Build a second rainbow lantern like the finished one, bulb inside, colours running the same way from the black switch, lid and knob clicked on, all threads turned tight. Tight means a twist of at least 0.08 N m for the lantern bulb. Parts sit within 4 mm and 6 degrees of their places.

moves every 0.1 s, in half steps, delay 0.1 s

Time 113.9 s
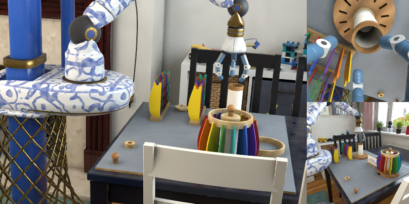C517 R573607698500600498488498401063t500461646i535520647m466520647e500518713

R427498553502392502500t500511500i490494500m511494500
R425498553502392500500t500511500i490494500m511494500
R425500553502392500500t500511500i489494500m510494500e445456489
R427502553500392502500t500503499i495497498m505497498
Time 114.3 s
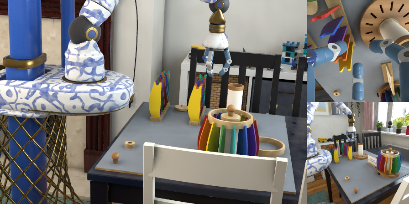C517 R557607709500600499562499421033t500476646i522513647m479512647e488506711

R427504553500390502500t500510496i487493494m513492493
R427504551502390502500t500502500i498499500m502499500
R425504551502392502500t500506498i493496497m507496497
R427504553500392502500t500510496i487492493m513492493
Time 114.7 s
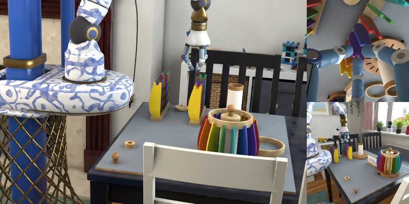C517 R542607720500600499600500490016t500483645i514508644m487507644e478499708

R427506553500392500500t500499501i501500501m499501501
R427506551502392500500t500503500i496498499m504498499
R427504551502392502500t500493504i508506505m490506505
R427504551500394502500
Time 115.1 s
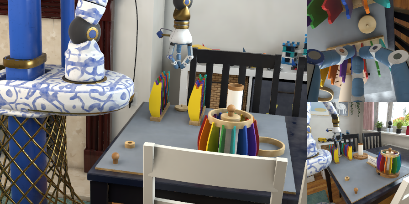C517 R526608731501600500576500565005t500487644i509505643m492505643e470495705

R434506546500404500500
R444504538502418500500
R467504524502450502500m499501501
hold
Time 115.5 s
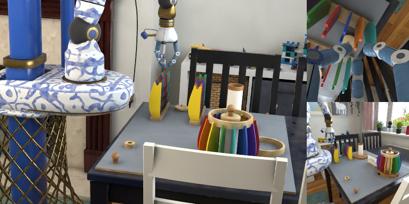C517 R513608740501600500521500598020t500482647i515509646m484509646e465492703

hold
hold
R502518498500500500500
R504534499
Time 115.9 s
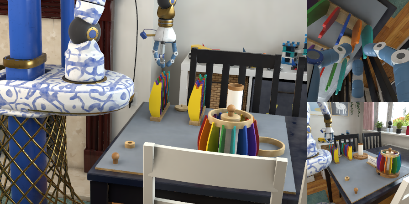C517 R513609741500600500518500598020t500482647i515509646m484509647e465493703

R504542499
R504542499e515512519
R504542499
R504536499
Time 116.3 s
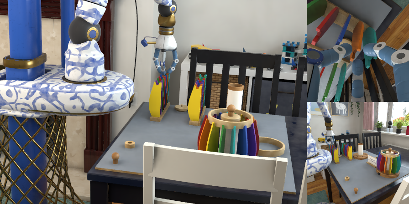C517 R514617741500600500518500598020t500482647i515509646m484509647e469495707

R502522498
hold
hold
hold
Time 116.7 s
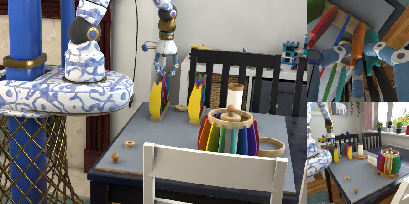C517 R514621741500600500518500598020t500482647i515509646m484509647e472497709

Rt500503500i499499501m503499500
Rt500505500i497498501m504497500
Rt500505500i496497500m505497500
Rt500505500i495497500m505497500
R500502498t500505500i495497500m505497500
